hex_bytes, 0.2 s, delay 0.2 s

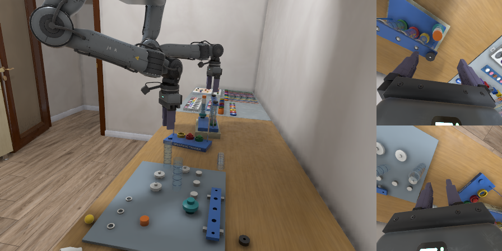R -58 275 834, 0 100 0, -44 0 90, 34. L 150 206 1337, 0 100 0, -27 0 96, 94. Base. Camera 428, 2 31 95, 100 -6 0

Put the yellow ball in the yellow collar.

9B96497FD7F67FC8FFA49800800800800800800000800800800
